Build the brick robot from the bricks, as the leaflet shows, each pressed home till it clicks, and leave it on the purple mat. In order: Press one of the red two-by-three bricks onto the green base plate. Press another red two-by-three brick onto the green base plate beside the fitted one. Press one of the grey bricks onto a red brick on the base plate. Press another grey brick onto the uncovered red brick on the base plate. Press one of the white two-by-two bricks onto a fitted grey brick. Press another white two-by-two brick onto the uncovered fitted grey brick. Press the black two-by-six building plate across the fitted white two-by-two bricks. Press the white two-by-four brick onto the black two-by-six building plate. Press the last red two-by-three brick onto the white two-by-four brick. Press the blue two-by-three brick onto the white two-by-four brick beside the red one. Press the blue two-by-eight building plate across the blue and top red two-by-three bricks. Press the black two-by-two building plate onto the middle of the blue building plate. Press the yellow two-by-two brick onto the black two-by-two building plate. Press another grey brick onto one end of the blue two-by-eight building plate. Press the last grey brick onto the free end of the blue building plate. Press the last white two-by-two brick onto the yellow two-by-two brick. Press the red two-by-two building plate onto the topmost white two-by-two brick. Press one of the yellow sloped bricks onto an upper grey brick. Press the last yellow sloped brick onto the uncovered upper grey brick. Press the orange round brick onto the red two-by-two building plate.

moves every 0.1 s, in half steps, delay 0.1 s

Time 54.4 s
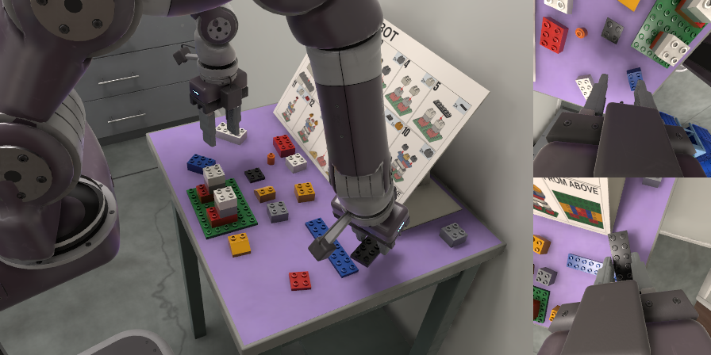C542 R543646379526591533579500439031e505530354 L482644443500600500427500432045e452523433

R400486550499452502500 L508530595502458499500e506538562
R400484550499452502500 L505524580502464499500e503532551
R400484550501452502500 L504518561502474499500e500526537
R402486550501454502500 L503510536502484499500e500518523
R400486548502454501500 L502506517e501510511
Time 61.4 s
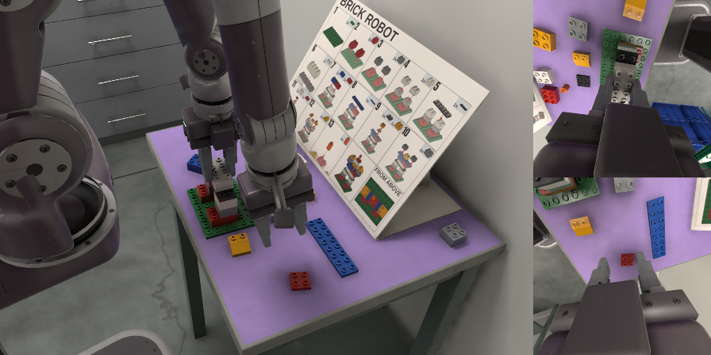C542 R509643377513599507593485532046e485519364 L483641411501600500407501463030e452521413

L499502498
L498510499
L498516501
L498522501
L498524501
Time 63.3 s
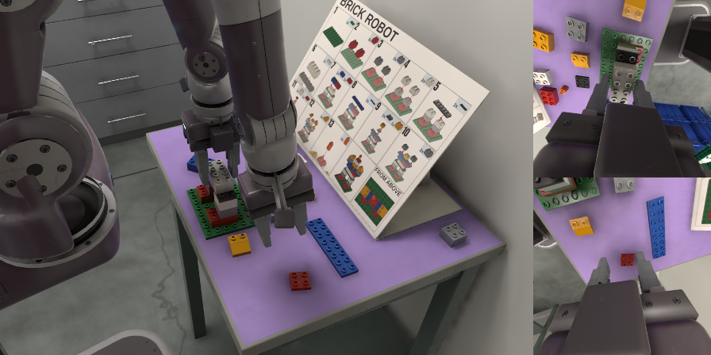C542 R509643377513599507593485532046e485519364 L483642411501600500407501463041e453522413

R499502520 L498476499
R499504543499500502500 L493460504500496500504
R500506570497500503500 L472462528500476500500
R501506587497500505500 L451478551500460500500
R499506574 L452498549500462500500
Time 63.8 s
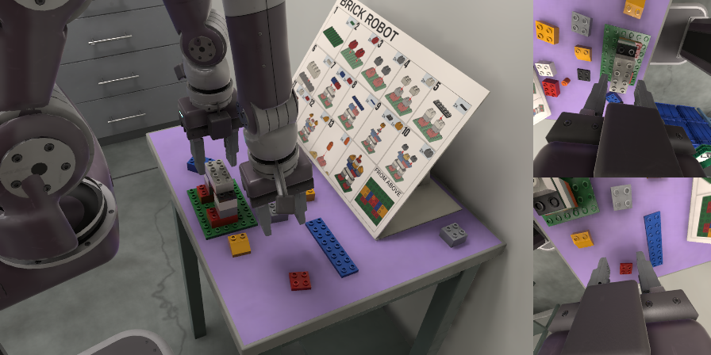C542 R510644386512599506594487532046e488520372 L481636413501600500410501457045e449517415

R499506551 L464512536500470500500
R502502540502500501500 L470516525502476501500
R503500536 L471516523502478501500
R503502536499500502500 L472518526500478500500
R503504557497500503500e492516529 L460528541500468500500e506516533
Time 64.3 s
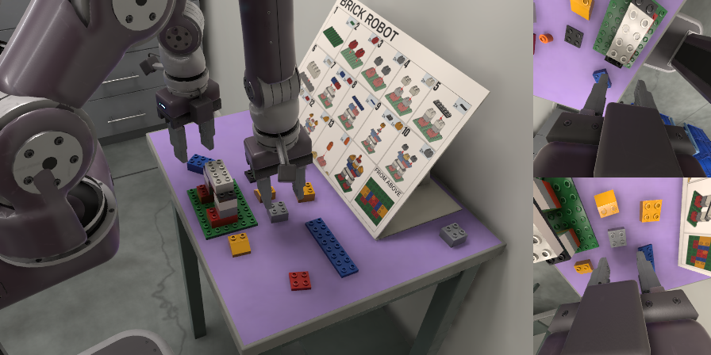C542 R510646400510599505594489532046e492521386 L471638423501600500425501434045e447516421

R504506584498500506500 L443540557500454500500
R495504611499498510500 L439542558500452500500
R491502626499498510500 L452530549502460501500
R495510611500500508500e490530530 L466520532502474501500e494520529
R503510598501500504500 L484510514500486500500e494510515
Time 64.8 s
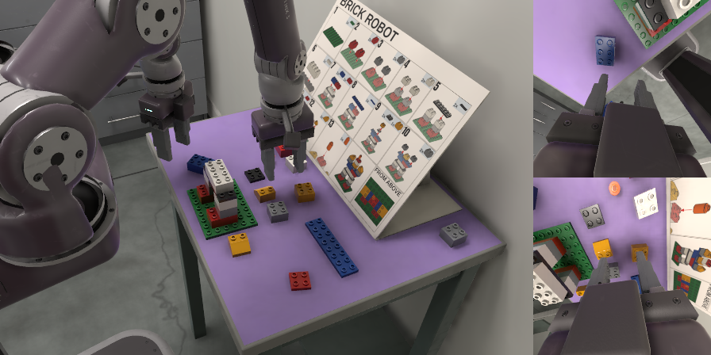C542 R511648422505600502594494533046e488529396 L459648436501600500454500411045e448522432

R501510596499500504500 L493502502e498504506
R503508596498500506500 L496500499
R504506586 L498500499500500500500
R503506567499500502500
R501504542
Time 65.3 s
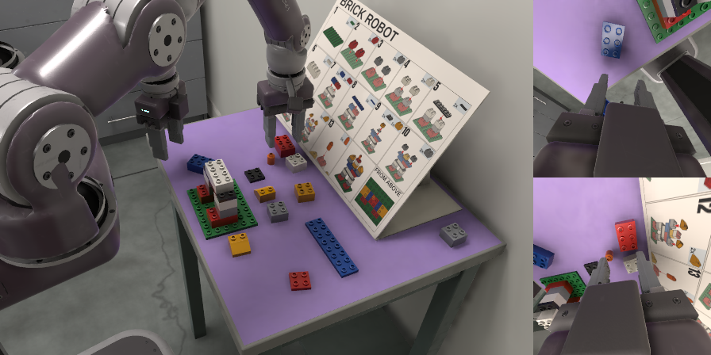C542 R511651448500600500594500533046e485544406 L457649438501600500459500409045e447523434

R501502519
R501500504
R502498501502500501500
hold
hold
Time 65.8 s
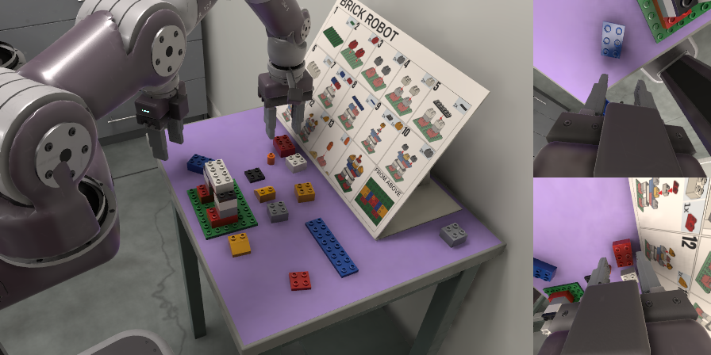C542 R512651454500600500594500533046e485550408 L457649438501600500459500409045e447523434

hold
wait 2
R499498496
hold
hold
R501508496
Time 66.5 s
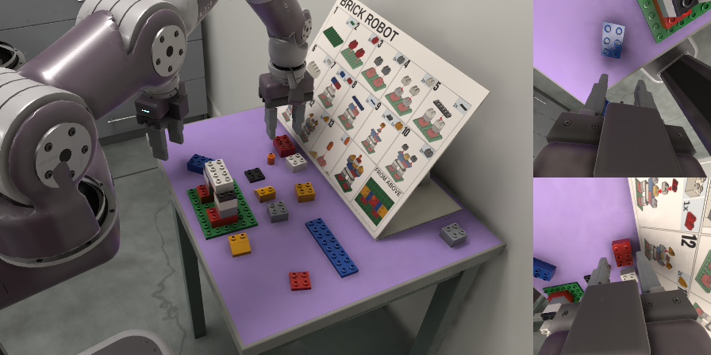C542 R512652454500600500594500533046e485550407 L457649438501600500459500409045e447523434

R502518494
R502528494
R499532496
R499528498
R498518499
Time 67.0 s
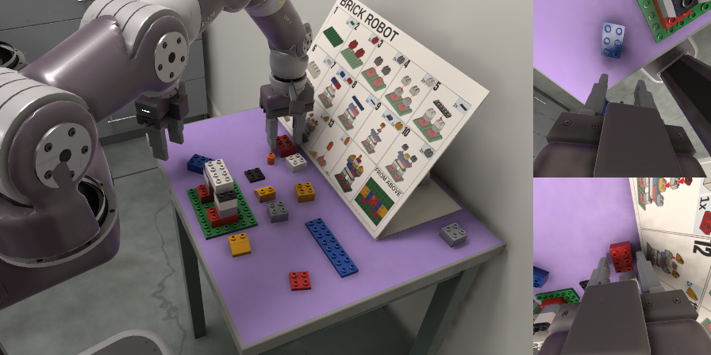C542 R512658453499600500594501533046e486554408 L457649438501600500459500409045e447523434

R500508500
hold
R499500498
R499498498500500500460
R499498498500500500460
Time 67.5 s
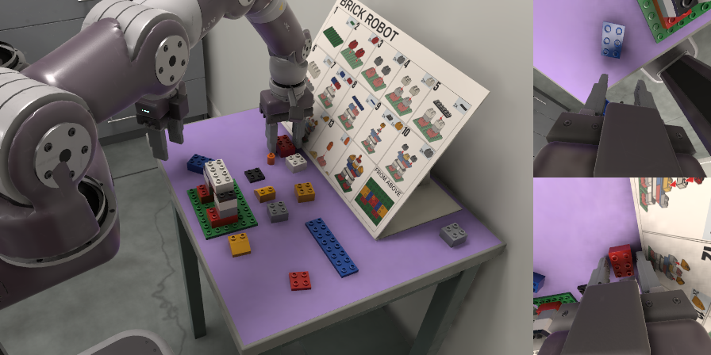C542 R512660453500600500594501533046e486556408 L457649438501600500459500409045e447523434

R498498499500500500466
hold
hold
hold
R499478496
R496456491
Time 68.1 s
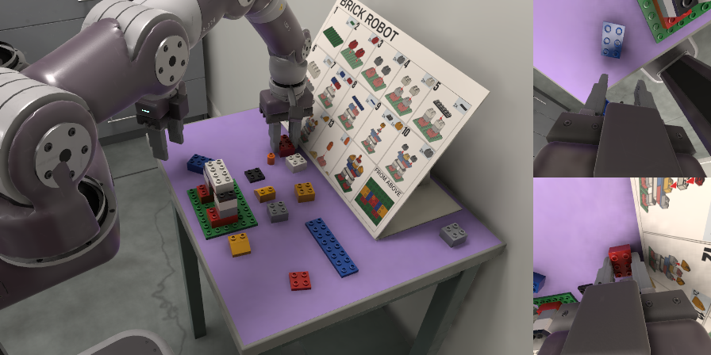C542 R512660453499600500594501533030e486557409 L457649438501600500459500409045e447523434

R482442468
R467440439498498499500
R457446422
R452456415498498501500 L501498498
R451462412498498501500 L513500499
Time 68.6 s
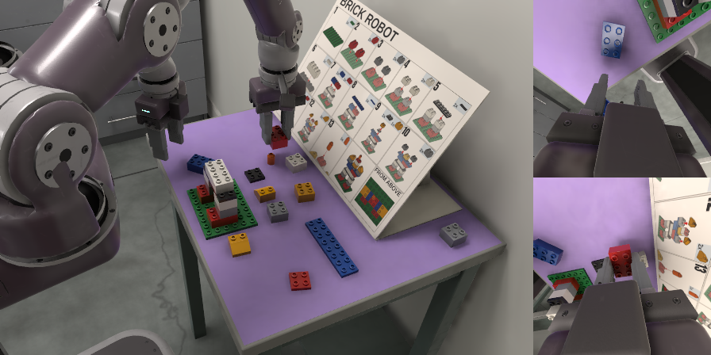C542 R506647443501600500594499534030e483536404 L457649438500600500459500409045e447523434

R451464412e491460479 L527502499e503508495
R451464412 L544504499e506512491
R451464412498498501500 L554504500e514514493
R451464412 L550504499500502500500e518514496
R452468415498498501500 L540502498e513510497
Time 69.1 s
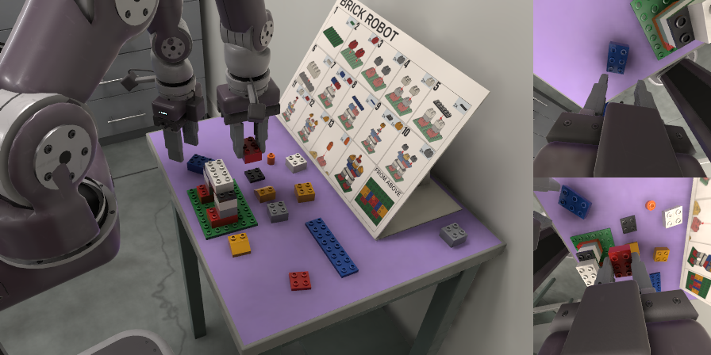C542 R494637420500600500593500536030e478518393 L465650438500600500459500409045e449525433

R459482427 L523502498e509506498
R467494444 L513500499e504502501
R482502468 Le502500501
R492506490
R497506497
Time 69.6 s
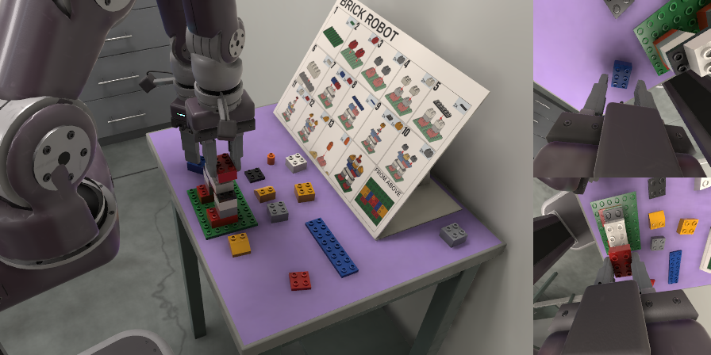C542 R485633404500600500593500536030e474510386 L472651438500600500459500409045e451527433

hold
L498498499
hold
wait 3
R498498501
hold
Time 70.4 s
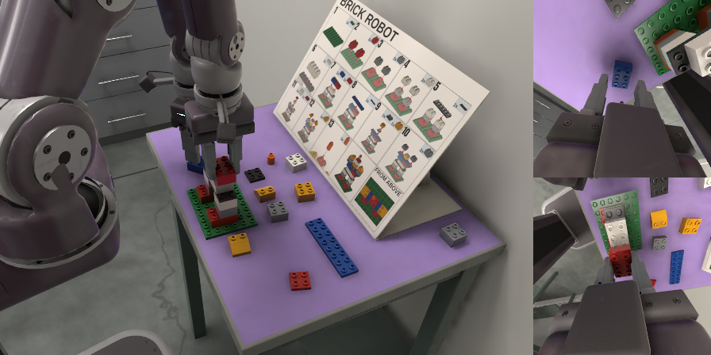C542 R485634403500600499593501536030e474510387 L472651438500600500459500409045e451527433

hold
hold
R499506496 L498508499
R501512496500498500500 L498520501500498500500
R501510498 L498530501
R498506499 L498532499
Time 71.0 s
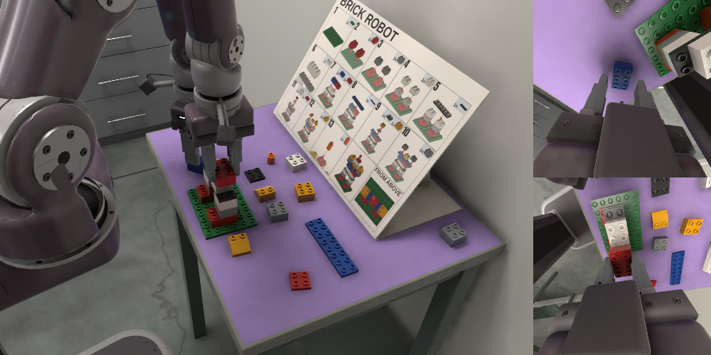C542 R485636403500600499593501537030e475511388 L471653438500600500459500409045e452529433

L498526499
R498500499 L499518498
R498500501 L497510497
R498502501
R498506499
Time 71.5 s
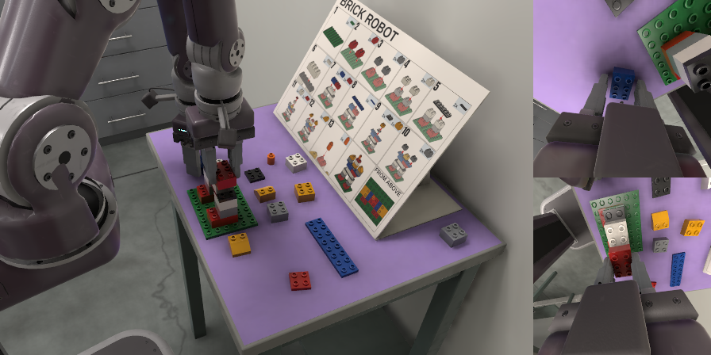C542 R485637403500600499593501537030e475512389 L471660438500600500459500409045e455535434

R499512498 L500498500501500498460
R499514498 L500498500501500498460
R499512498 L500500500500500500469
R499514498
R499512498
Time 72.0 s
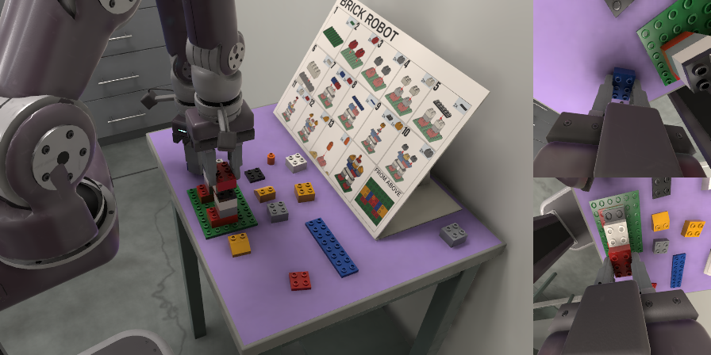C542 R484638404500600500593500537030e476513389 L471660438501600500459500409030e455535434

R499506498
R499500498
hold
hold
R499500498500500500511
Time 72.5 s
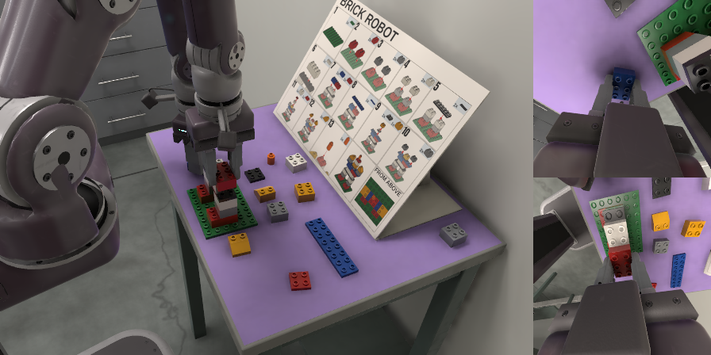C542 R485638404500600500593501537030e476513389 L471660438501600500459500409030e455535434

hold
hold
hold
R498494499 L498496499
R498478499 L498480499
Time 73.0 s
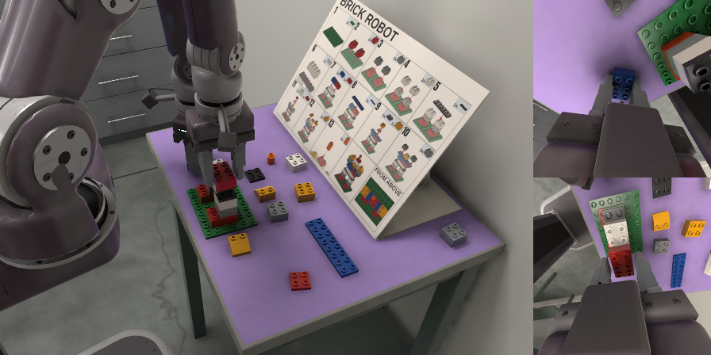C542 R484638403499600500593501537041e476513389 L471660438501600500459500409030e455535434

R503460497500500500504 L499458498500502500500
R528456487 L500432492500506500500
R558466478500498500500 L504414485500516500500
R578492471 L514416464500536500500
R587516469499498498500 L523428446499556502500
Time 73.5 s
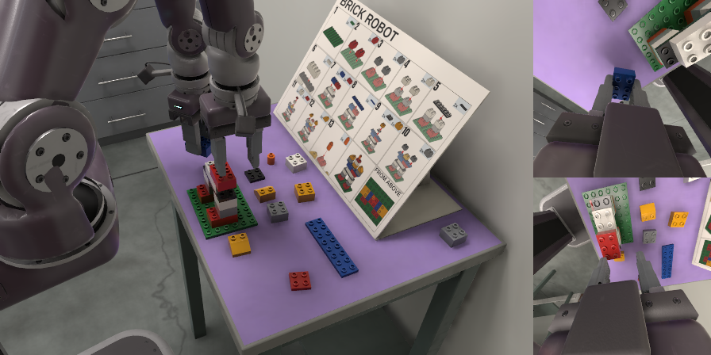C542 R493629401499600500593501538045e476507381 L472644436502600500451501413030e449523431

R589528468499498498500 L529444431499572502500
R588532466 L530458425499578502500
R586534465501498498500 L525476436500568500500
R585534467 L519492451498550499500
R582542470499498498500 L507504473498528499500
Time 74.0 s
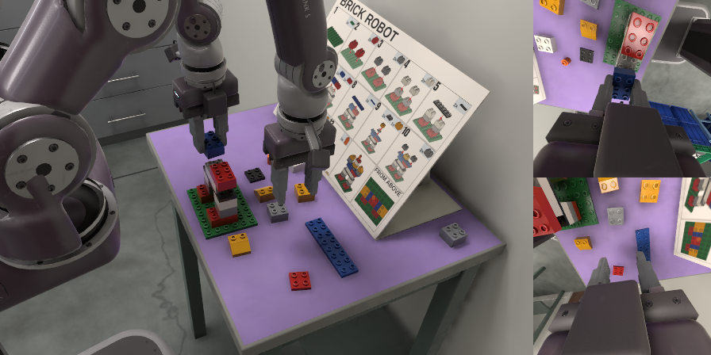C542 R516637392499600500592501540045e493515376 L479633420501600501410501456030e444515419

R574550472499498498500 L503508490498512499500
R549552480
R525548490
R507534496
R501518498
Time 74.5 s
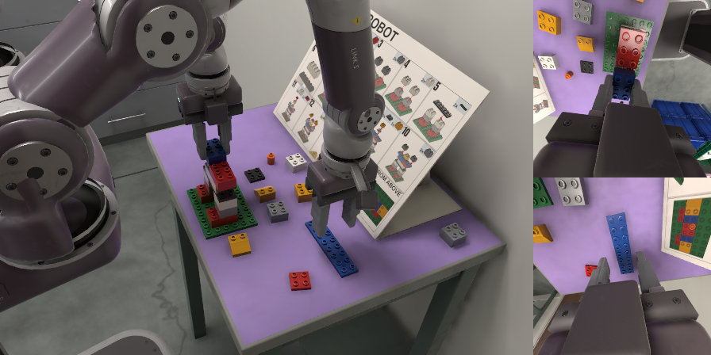C542 R530650387499600500591501541045e506528374 L481634417501600500407501464030e446516418

hold
hold
hold
R496510499500498500500 L499506498
R496520501 L500512494
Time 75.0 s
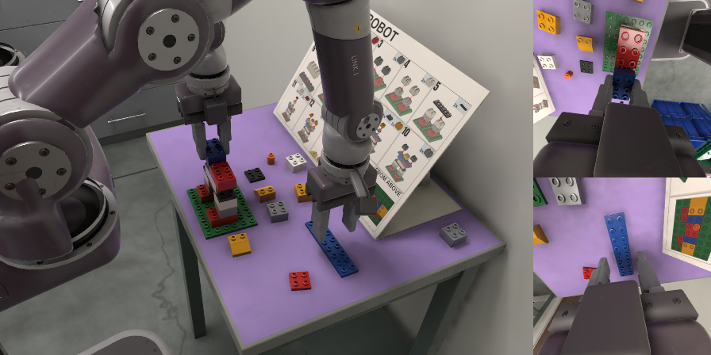C542 R530652387500600500591501541045e507530374 L481634417501600500407501464030e446516417

R498532501 L500510494
R500538500 L499504496
R498534499 L499502498
R498520499
R498508499501500498500 L499500498
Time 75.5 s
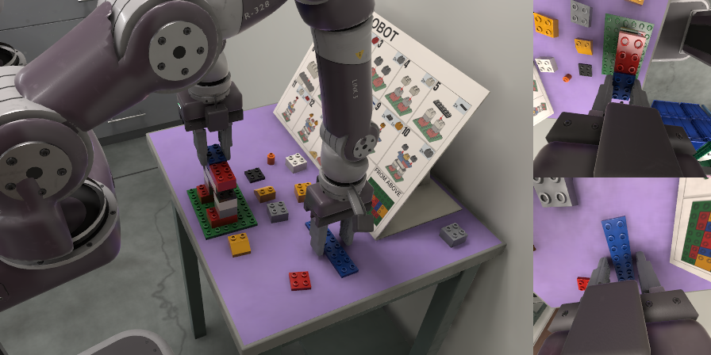C542 R530660387499600500591501541045e510537376 L481637416501600500407500464030e447518417

R496502499 L499502498
L498506499
R498498501500500500460 L498512499
R500498500500500500460 L498514499502500501500
R500500500500500500460 L498514501
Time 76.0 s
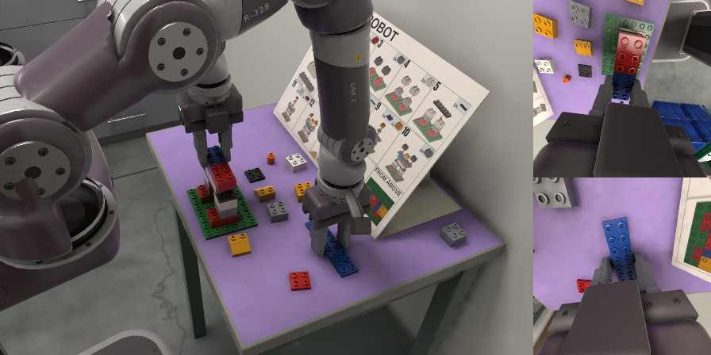C542 R530661387500600500591501541031e510538376 L481637416501600500407501464030e448518417

hold
hold
L498508501
L498502501
L498500501
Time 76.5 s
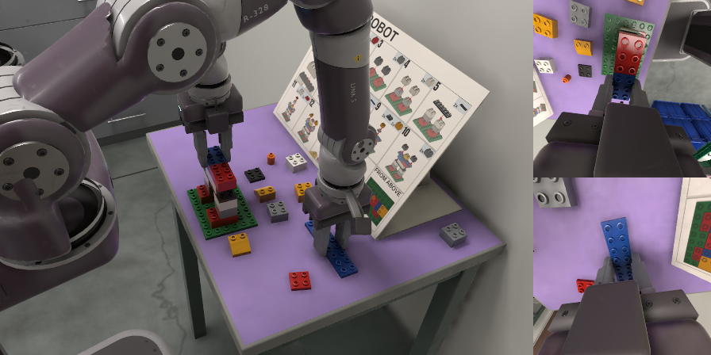C542 R530661387500600500591500541031e510538376 L481637416501600500407501464030e448519417

hold
hold
L498500499500500500511
hold
hold
hold
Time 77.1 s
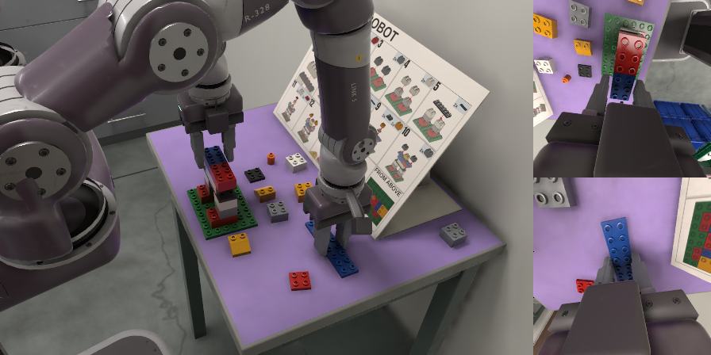C542 R530661387500600500591500541031e510538376 L481638416500600500407500464041e448519417

R496496499 L498494501
R493478502 L496478501
R485458508 L492462506
R460442518500502500500 L473458530
R434436530 L456464557
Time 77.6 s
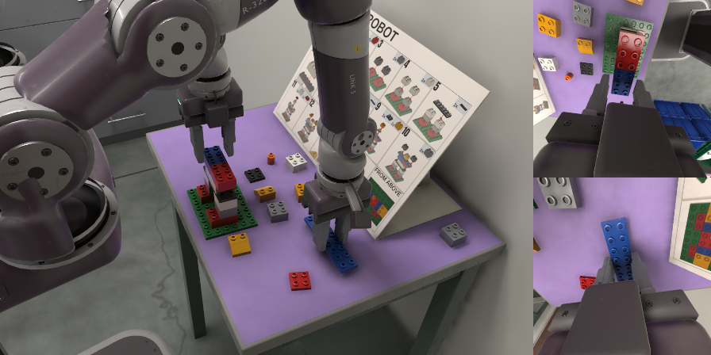C542 R529657388500600500591500541031e508534376 L481633416501600500407501464041e445516417

R420436536500502500500 L445476574
R415440539 L441490580
R415442539499502502500 L441496580
R417444538 L442498578
R415444537499502502500 L442498578
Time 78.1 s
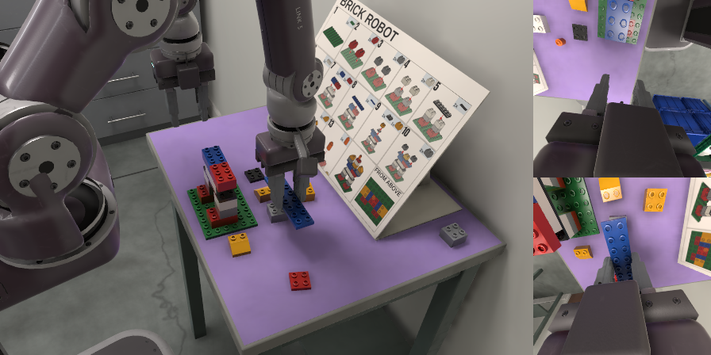C542 R509641397501600499592499539031e491518381 L467628435501600499407501464041e435509428

R415444539 L442500576
R413446539499502502500 L452508562
R415456537 L465514545
R435488528501502504500 L481516524
R460518518 L494512509
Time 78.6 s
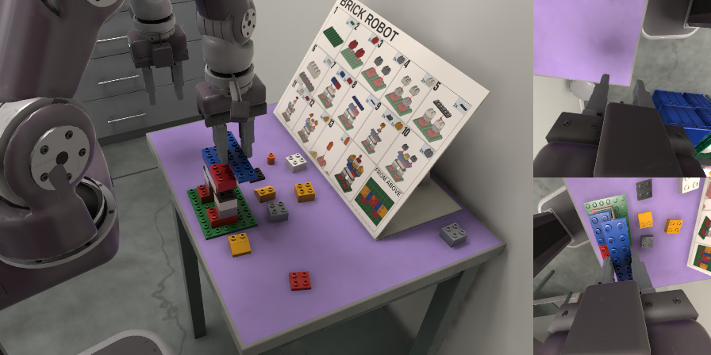C542 R487627407502600499593499538031e472506383 L455629452501600499407501464041e430508439

R481526507
R493516502 L500500500
hold
hold
hold
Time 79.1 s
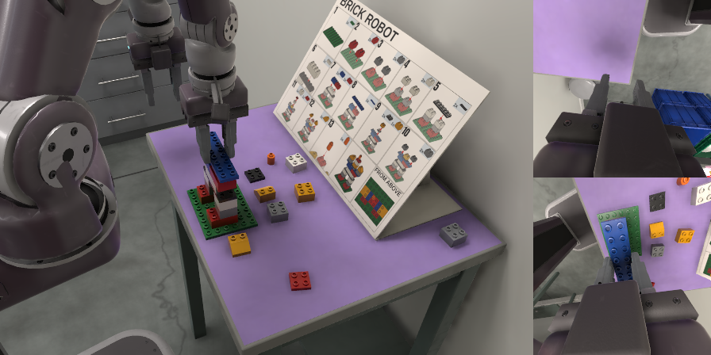C542 R482631410499600499593501537031e470509387 L454631454500600500407500464041e430510440

hold
R501506496
R502512494501502498500
R501510496
R499506498
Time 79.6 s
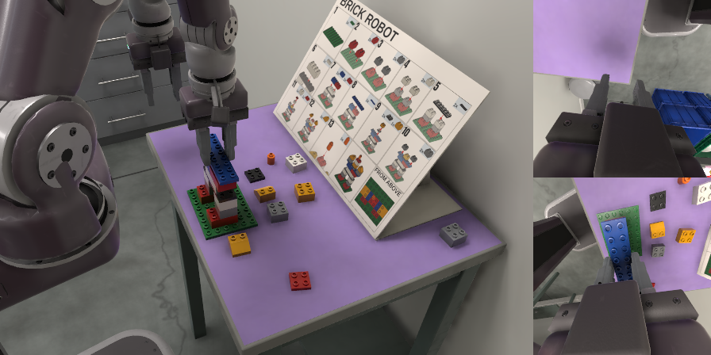C542 R482632409500600499593500536031e471510388 L454631454500600500407500464041e430510440

R498502499
R498502501
hold
R498502501
R498510499
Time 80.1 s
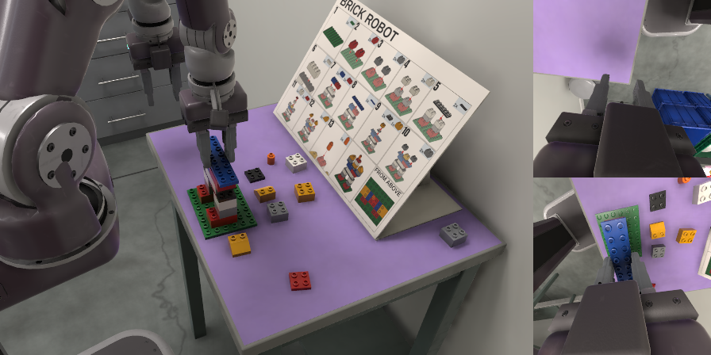C542 R482633409500600499593500536031e471510389 L454631454500600500407500464041e430510440

R499518498
R499524496
R499528496
R499526496
R499522496
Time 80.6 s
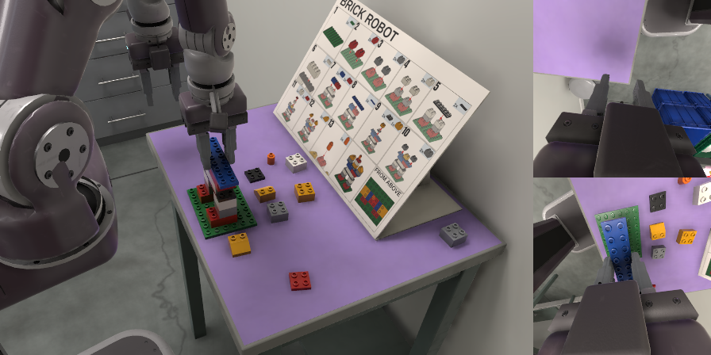C542 R482634409501600500593499536031e471511389 L453631453501600500407501464041e431510440

R499512496
R499502496
R499500496
hold
hold
R499500496498500499511
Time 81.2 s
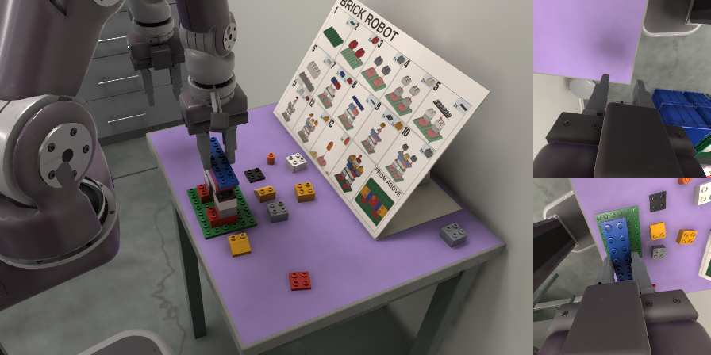C542 R482634409501600500593500536031e471511389 L454631454500600500407500464041e430510440

hold
R499500498
hold
R498494499
R498476499
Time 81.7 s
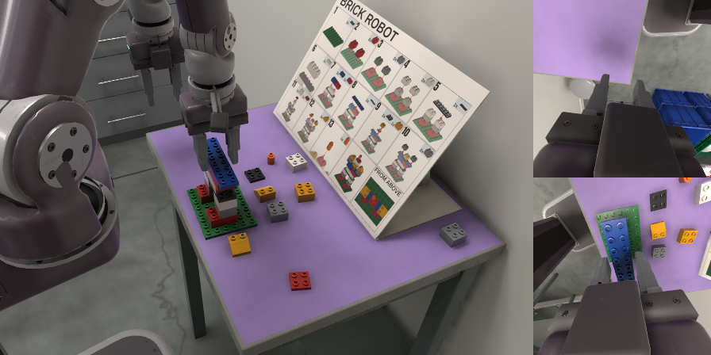C542 R482634409501600499593500536042e471511389 L454631454500600500407500464041e430510440

R503458505500500500504
R520462532501498502500
R541482563501496502500
R554514579500496500500
R554542579500496500500
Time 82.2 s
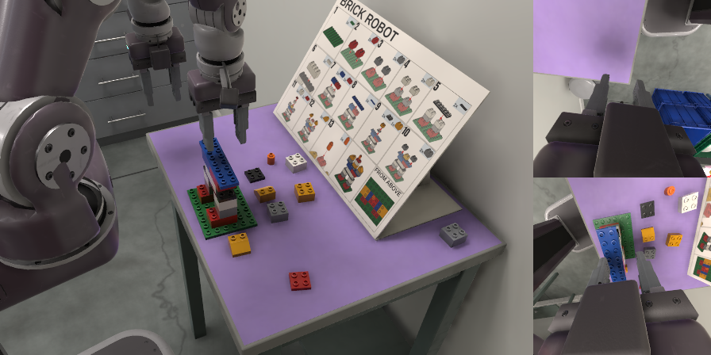C542 R486627416500600499593501538046e471509387 L454631453500600500407500464041e430510440

R543570565502496501500
R531586548
R518582526502498499500
R508566508
R502542501
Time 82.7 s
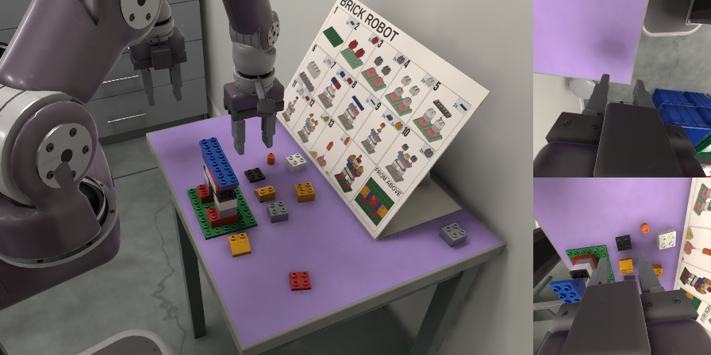C542 R497645432499600499591502540046e480528400 L454631454500600500407500464041e430509440

R499520498
R499506498
hold
hold
R498510499
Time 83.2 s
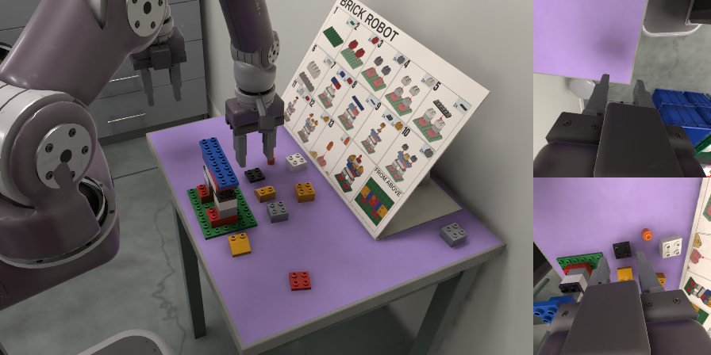C542 R497651432499600499591501541046e481533402 L454631454500600500407500464041e430509440

R498524499501500498500
R499536498
R499540498
R499534498
R501520498
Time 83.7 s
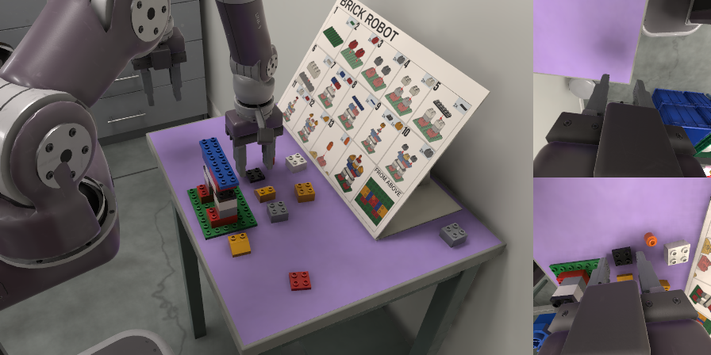C542 R497658432500600499591500541046e482539405 L454631454500600500407500464041e430510440

R501508498
hold
R498500499
R498500499500500500460
R499498498500500500460
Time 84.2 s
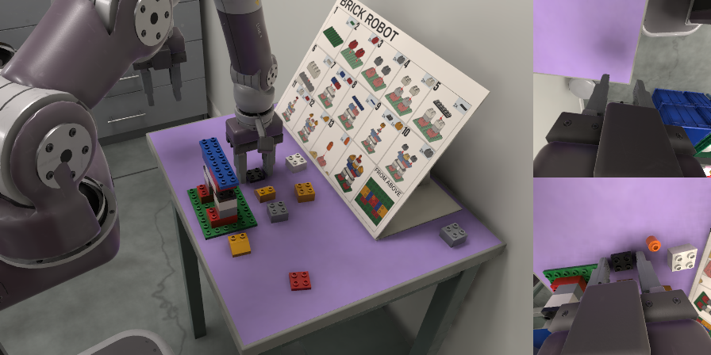C542 R497661432500600500591500541046e482541406 L454631454500600500407500464041e430510440

R499498498500500500469
hold
hold
hold
R501478498
R501452498
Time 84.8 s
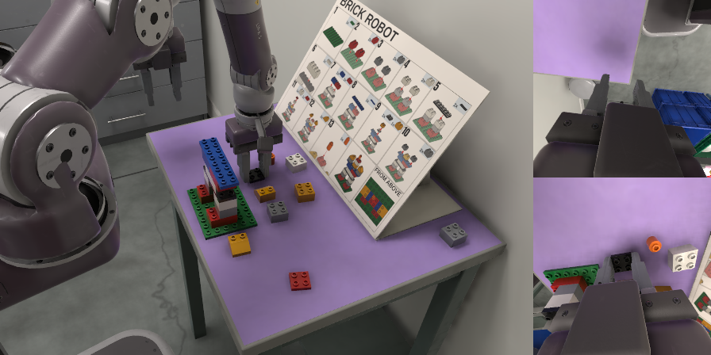C542 R497661432500600499591500541031e482541406 L454631454500600500407500464041e430510440

R498424499
R498406499
R499398498
R494400492 L499498498
R477416469498502501500
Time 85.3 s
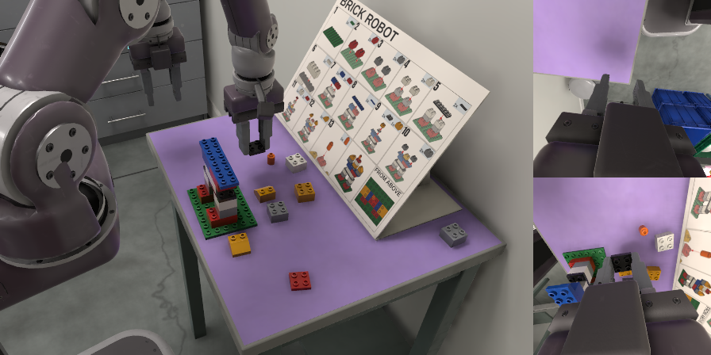C542 R497642432500600500591499541031e479526399 L454631454500600500407500464041e430510440

R461438444498504501500
R450468424498504499500
R446492417498504499500
R453504429498504501500
R465506445
